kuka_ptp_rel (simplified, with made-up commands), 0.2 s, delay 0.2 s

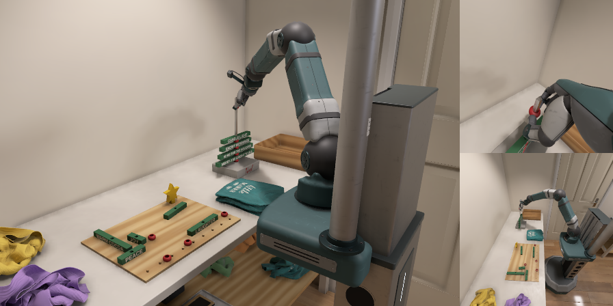R joints 38 32 84 19 40, 631 -407 1022, 43 16 -89, 35 -94 1, 10, tips 19 29 107, 19 62 108, 7 45 64. Torso joints 569. Base. Camera -283 837 1371, 57 -75 -33, -80 -61 0

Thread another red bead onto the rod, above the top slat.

PTP_REL {A1 -0.07, A2 2.44, A3 1.90, A4 -4.40, A5 0.22}
GRIP(5.3)
